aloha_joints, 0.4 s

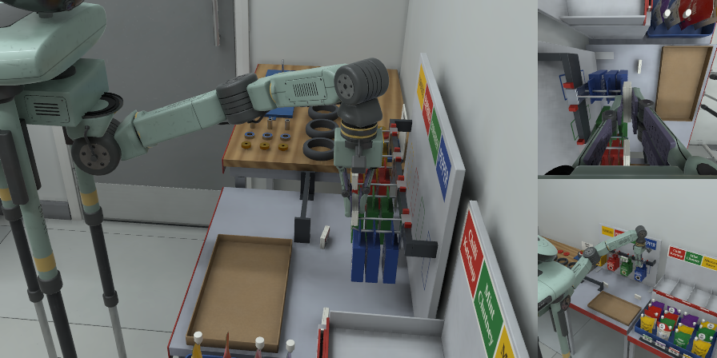R joints -8 110 76 53 83 111 41, 814 -216 301, 3 0 -100, -100 -1 -3, 12. Torso joints 615. Base. Camera 767 -1146 918, -11 85 -52, 99 12 0
[-0.133, 1.919, 1.333, 0.918, 1.450, 1.943, 0.718, 0.10, 0.615, 0.000, 0.000, 0.000]

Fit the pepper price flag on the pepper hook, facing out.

[-0.135, 1.918, 1.333, 0.922, 1.449, 1.942, 0.716, 0.25, 0.614, 0.000, 0.000, 0.000]
